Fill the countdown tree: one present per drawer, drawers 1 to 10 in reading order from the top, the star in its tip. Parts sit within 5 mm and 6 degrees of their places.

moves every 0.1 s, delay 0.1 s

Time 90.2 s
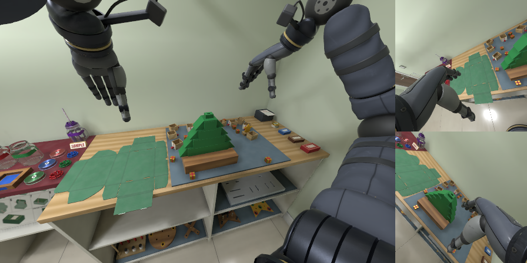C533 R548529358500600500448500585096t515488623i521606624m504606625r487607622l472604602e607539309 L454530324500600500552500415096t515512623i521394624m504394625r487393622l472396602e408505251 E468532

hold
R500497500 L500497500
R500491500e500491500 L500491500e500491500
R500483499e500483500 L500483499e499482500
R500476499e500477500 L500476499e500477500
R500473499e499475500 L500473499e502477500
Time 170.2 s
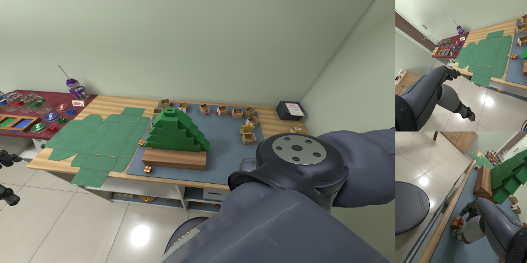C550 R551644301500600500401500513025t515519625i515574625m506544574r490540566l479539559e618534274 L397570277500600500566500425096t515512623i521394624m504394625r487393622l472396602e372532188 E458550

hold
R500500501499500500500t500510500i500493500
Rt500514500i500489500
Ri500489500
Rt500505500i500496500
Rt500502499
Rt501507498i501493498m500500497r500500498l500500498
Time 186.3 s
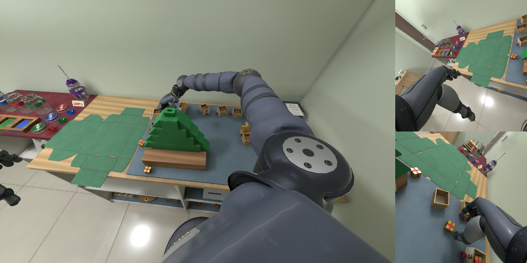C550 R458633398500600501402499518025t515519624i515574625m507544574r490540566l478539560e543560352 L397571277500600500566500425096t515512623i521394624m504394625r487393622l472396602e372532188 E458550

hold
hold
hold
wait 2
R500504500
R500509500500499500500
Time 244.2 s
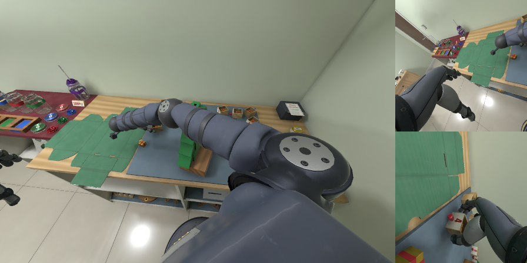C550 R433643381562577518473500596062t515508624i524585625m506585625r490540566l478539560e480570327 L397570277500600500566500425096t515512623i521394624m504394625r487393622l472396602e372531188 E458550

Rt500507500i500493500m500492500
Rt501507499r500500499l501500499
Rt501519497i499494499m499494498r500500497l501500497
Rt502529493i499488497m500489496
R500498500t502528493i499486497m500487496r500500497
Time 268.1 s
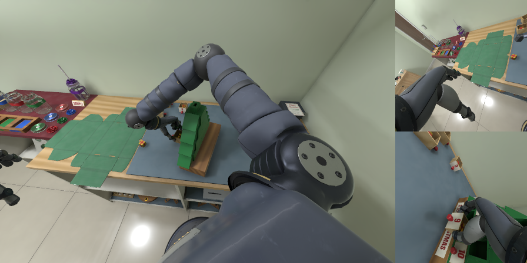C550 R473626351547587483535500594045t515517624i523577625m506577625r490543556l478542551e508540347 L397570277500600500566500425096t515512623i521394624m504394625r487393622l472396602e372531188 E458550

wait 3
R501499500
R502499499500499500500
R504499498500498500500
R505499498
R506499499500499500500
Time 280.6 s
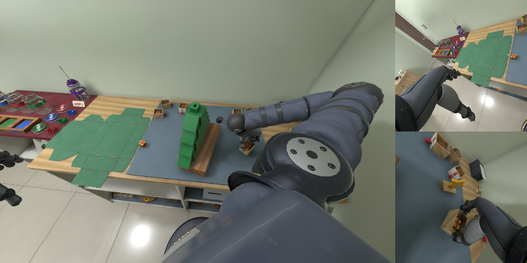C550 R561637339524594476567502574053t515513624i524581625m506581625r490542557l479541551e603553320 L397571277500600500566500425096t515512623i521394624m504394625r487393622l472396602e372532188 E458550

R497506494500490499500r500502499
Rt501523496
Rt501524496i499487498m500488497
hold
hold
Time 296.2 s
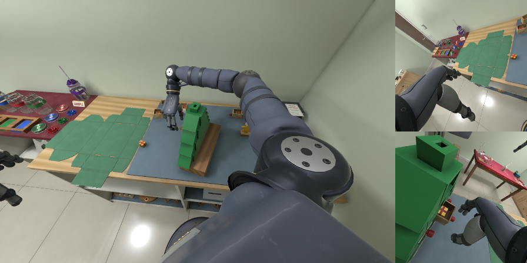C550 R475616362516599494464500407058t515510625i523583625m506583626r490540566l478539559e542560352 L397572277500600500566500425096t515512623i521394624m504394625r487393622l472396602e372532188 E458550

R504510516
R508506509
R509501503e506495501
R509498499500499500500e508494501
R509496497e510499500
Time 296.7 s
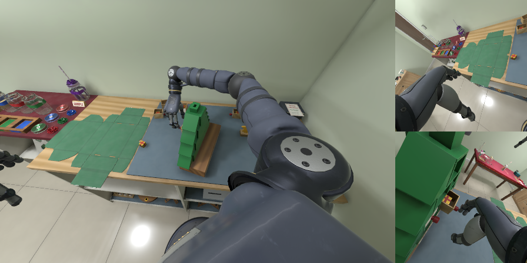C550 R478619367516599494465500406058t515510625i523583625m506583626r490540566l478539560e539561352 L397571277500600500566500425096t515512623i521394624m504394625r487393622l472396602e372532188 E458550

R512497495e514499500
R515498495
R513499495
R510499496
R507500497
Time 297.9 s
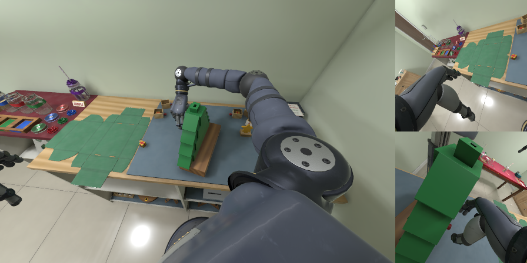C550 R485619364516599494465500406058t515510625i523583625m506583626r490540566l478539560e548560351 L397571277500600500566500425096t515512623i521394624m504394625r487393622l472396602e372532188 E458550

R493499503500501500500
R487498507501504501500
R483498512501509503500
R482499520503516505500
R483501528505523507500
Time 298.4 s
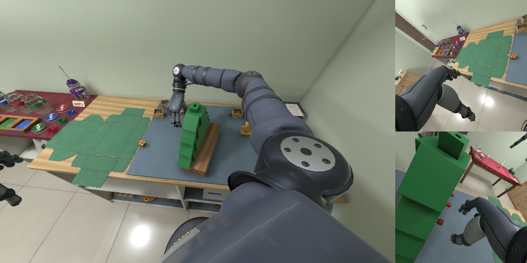C550 R478618370512599494452500412061t515509625i523585625m506585626r490540566l478539560e544561352 L397571277500600500566500425096t515512623i521394624m504394625r487393622l472396602e372532188 E458550

R487502536506527509500
R492503542508530509500e514498499
R495504546509531508500
R497505548510531508500
R500508549511531506500
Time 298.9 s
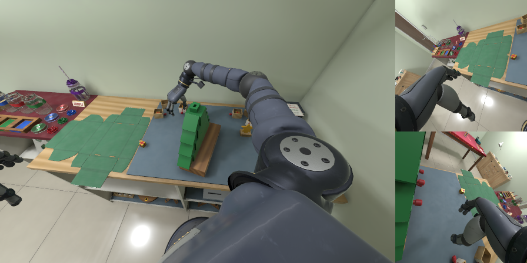C550 R473620390498600504417501445062t515509625i523585625m506585626r490540566l478539560e548561351 L397571277500600500566500425096t515512623i521394624m504394625r487393622l472396602e372532188 E458550

R502510547512531505500
R503514543512530504500
R503516538512529502500
R502517530511527501500e503498500
R500516521509523500500e499496501
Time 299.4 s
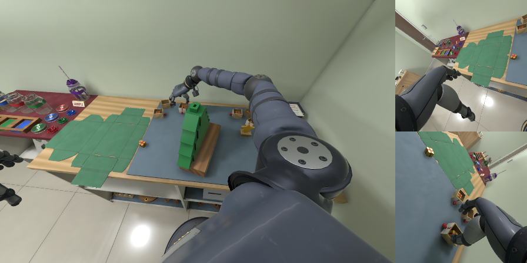C550 R474626414501597526400501498062t515509625i523585625m506585626r490540566l478539560e552563350 L397571277500600500566500425096t515512623i521394624m504394625r487393622l472396602e372532188 E458550

R500512513507516500500e498497501
R499508506505509500500
R500504502
R500501500501501500500
R500500500
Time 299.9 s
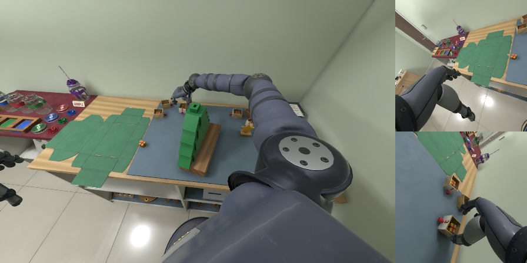C550 R475631420507594534402500519062t515509625i523585625m506585626r490540566l478539560e551562350 L397572277500600500566500425096t515512623i521394624m504394625r487393622l472396602e372532188 E458550

hold
hold
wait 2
R500505500
R500511501
R500518503
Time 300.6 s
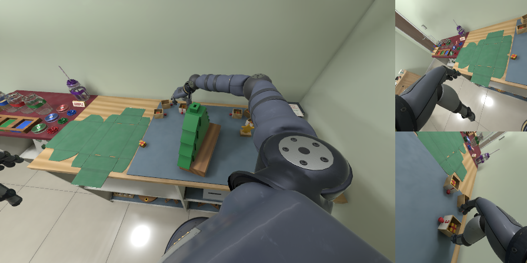C550 R475634420507594534402500519062t515509625i523585625m506585626r490540566l478539560e551564350 L397572277500600500566500425096t515512623i521394624m504394625r487393622l472396602e372532188 E458550

R501522504
R501522503
R500517503500500501500
R500510502
R500505500500500500500
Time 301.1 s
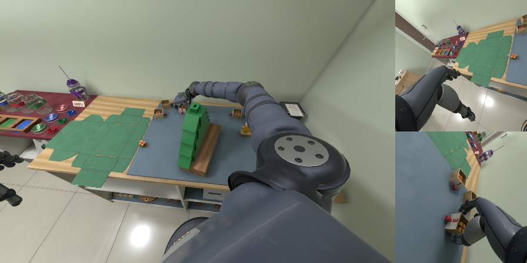C550 R475643422506594533402500519062t515509625i523585625m506585626r490540566l478539560e547569350 L397572277500600500566500425096t515512623i521394624m504394625r487393622l472396602e372532188 E458550

R500501500
hold
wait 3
Rt500508500i500492500m500491500
Rt500512500i500488500m500488500
hold
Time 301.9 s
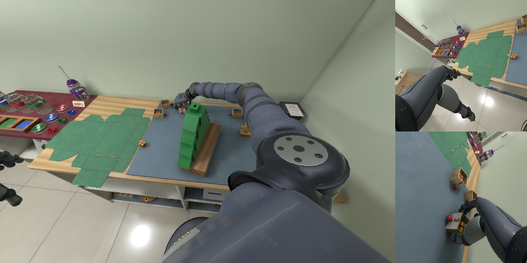C550 R475644422506594533402500519049t515515625i523579626m506578626r490540566l478539560e547570350 L397572277500600500566500425096t515512623i521394624m504394625r487393622l472396602e372532188 E458550

Rt501506499i500497500m500497499l501500499
Rt502518497i499494499m499493498r500500497l501500497
Rt503529493i499489498m499488496
R500498500t502529492i499487497m499486495r500500497
R500495500t502530492i499483497m500483495r500500497l501500498
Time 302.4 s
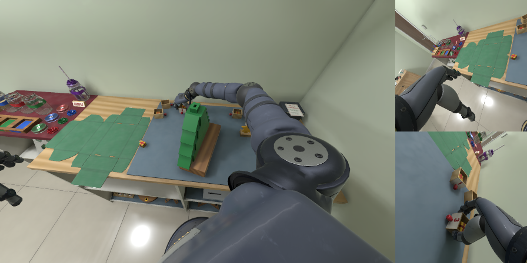C550 R475644422506594533402500519044t516518624i523577626m506577625r490540563l479539557e547570350 L397572277500600500566500425096t515512623i521394624m504394625r487393622l472396602e372532188 E458550

R502488499501500499500l501501498
R505479499502499498500r500500497l501501498
R512470499503499496500t501529493i499485497m499485496r500500497l500500498e516478502
R523466499505499493500t501527493i499487497m499486496l500500498e524474500
R534470499506498493500t501525495i499488498m499487497r500501497l500500498e532477496
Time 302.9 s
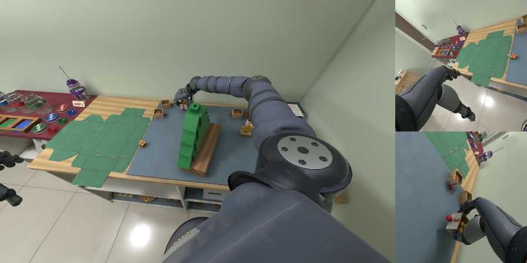C550 R481631422512592538402505518044t515517624i524576625m506576625r490540559l479540554e554561350 L397572277500600500566500425096t515512623i521394624m504394625r487393622l472396602e372532188 E458550

R544480498505498493500t501523495i499489498m500488497l500501498
R550494499503498495500t501522495
R551507500501498499500t501521496i499490498m500489497r500501499l500501499
R547520501498498502500r500501499l500501499
R539528501495498505500t502523495i499489498m499488497
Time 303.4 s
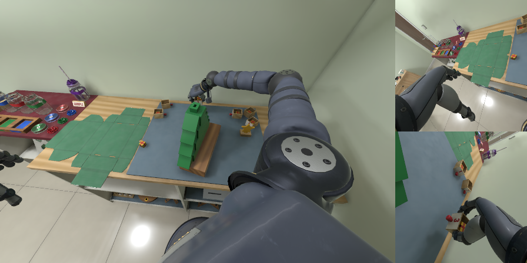C550 R506630421515589543402510514045t515517624i524576625m507576625r490541557l478541551e572558344 L397571277500600500566500425096t515512623i521394624m504394625r487393622l472396602e372532188 E458550

R528529502495498506500t502524495r499502499
R517523502496499504500t502525494i499488498m499487496
R508514501498499502500
hold
R500501499
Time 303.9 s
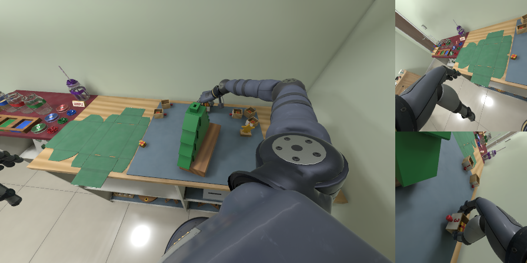C550 R514640421508592538401504512044t515517624i524576625m506576625r490543556l478542551e574563342 L397571277500600500566500425096t515512623i521394624m504394625r487393622l472396602e372532188 E458550

Rt502526494i499487498
R500500500
R500501500499500501500
R500502500
R500505500498500502500
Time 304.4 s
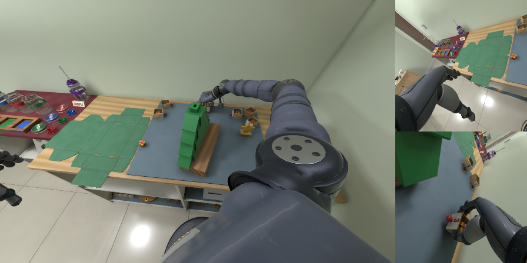C550 R514641421507593537401503512044t515517624i524576625m506576625r490543556l478542551e574564342 L397571277500600500566500425096t515512623i521394624m504394625r487393622l472396602e372532188 E458550

R500506500497500503500
R500506500497499502500
R501504499
R500501499499500501500
hold
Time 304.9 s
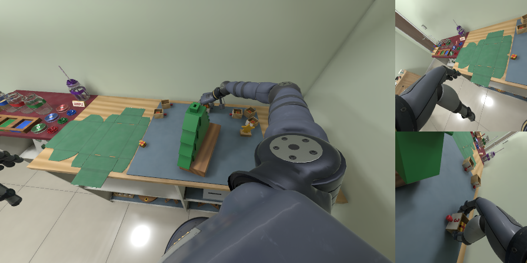C550 R514644421504594533401500511044t515517624i524576625m506576625r490543556l478542551e573566343 L397571277500600500566500425096t515512623i521394624m504394625r487393622l472396602e372532188 E458550

R500500500
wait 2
Rt501513498i499494499m500494499
Rt500501500i500499500m500499500
Rt500499500i500502500m500501500
Rt500498500i500503500m500503500
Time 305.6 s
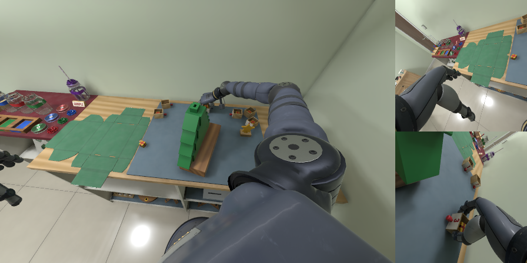C550 R514644421504594533401500511047t515515625i524577625m506577626r490543556l478542551e573566343 L397571277500600500566500425096t515512623i521394624m504394625r487393622l472396602e372532188 E458550

Rt500497500i500504500m500504500
Rt500492500i500507500m500508500r500499502l500499501
Rt500493500m500506500r501497503l500500503
Rt500496500r500499505l500499503
Rr500499503l501498506
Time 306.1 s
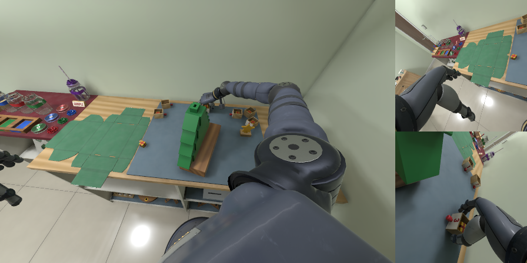C550 R514644421504594533401500511062t515508625i524585625m506585626r490541558l478541553e573566343 L397571277500600500566500425096t515512623i521394624m504394625r487393622l472396602e372532188 E458550

Rr500501505
R500498500r500499505l500500503
R500494500r500499505l500500502
R500488499502500500500r500500502
R500482498504500500500r500500501
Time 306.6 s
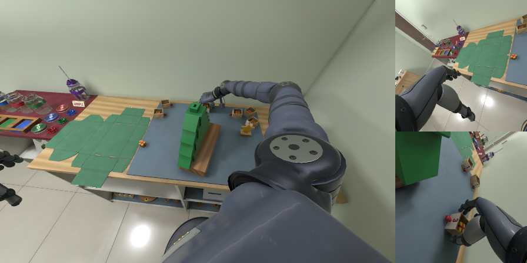C550 R514642421504594533401500511063t515508624i524585625m506585626r490540565l478540558e573566343 L397571277500600500566500425096t515512623i521394624m504394625r487393622l472396602e372532188 E458550

R500479495506500499500l501500501
R500481493510501498500
R499485492511501499500
R499491493509500500500
R499496495505500500500
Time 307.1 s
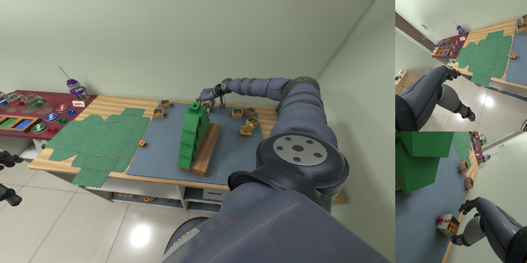C550 R514632419506588547401500512063t515508624i524585625m506585626r490540566l479539560e581560339 L397571277500600500566500425096t515512623i521394624m504394625r487393622l472396602e372532188 E458550

hold
hold
hold
hold
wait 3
R500504501
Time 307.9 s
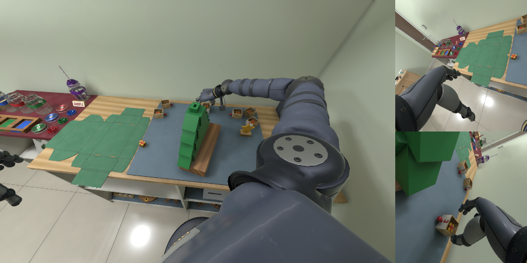C550 R514632418506587550401500512063t515508624i524585625m506585626r490540566l479539560e583559338 L397571277500600500566500425096t515512623i521394624m504394625r487393622l472396602e372532188 E458550

R500510502
R500517503e492503505
R501521505
R501520505
R501517503
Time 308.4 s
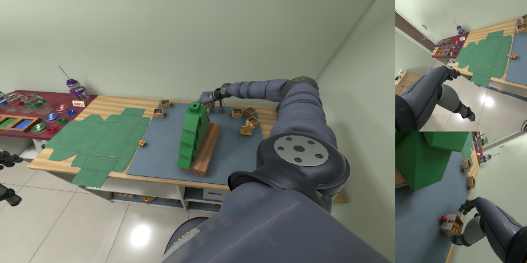C550 R514639420506587550401500512063t515508624i524585625m506585626r490540566l479539560e579561340 L397571277500600500566500425096t515512623i521394624m504394625r487393622l472396602e372532188 E458550

R501510502
R500505501
hold
hold
hold
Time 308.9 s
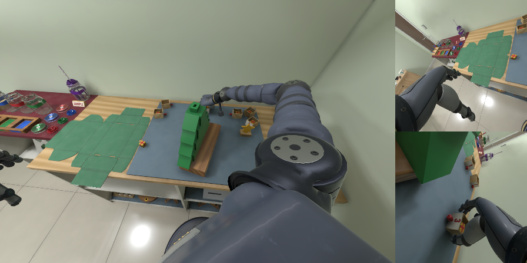C550 R514643420506587550401500512063t515508624i524585625m506585626r490540566l479539560e578563341 L397571277500600500566500425096t515512623i521394624m504394625r487393622l472396602e372532188 E458550

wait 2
Rt500508500i500492500m500491500
Rt500512500i500488500m500488500
Rt500511500i500489500
Rt500503500
Rt501505499i499498499m500497498
Rt502518497i499493498m500492497r500500497l500500498
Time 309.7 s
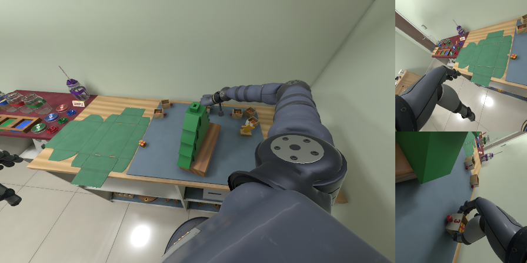C550 R514643420506587550401500512047t514514625i524576626m506576626r490540566l479539560e578563341 L397571277500600500566500425096t515512623i521394624m504394625r487393622l472396602e372532188 E458550

Rt503529493i499488497m500488496
Rt502530492i499486497m500486496r500500497l501500497
R500498500t502531492i499484497m499484496r500500497
R500494500r500500497l501500498
R499485499501501499500r500500497l500500498
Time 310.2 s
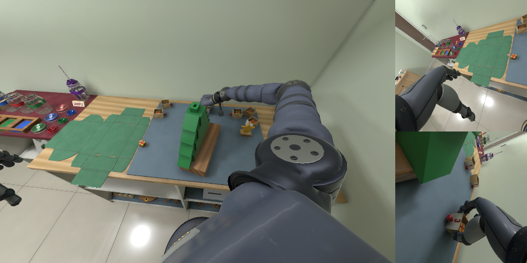C550 R514643420506587550401500512044t515516624i524575625m507576625r490540562l479540557e578563340 L397571277500600500566500425096t515512623i521394624m504394625r487393622l472396602e372532188 E458550

R497473497503501498500t502528493i498485497m500485495r500500497l500500498
R494462494505501498500t502526494i498487498m500487496l500500498
R491454490506502497500t501524495i499488498r500501497l500501498
R486450486506503497500t501522496i499489498m499489497l500501498
R482448484506506497500t501521496l500501498
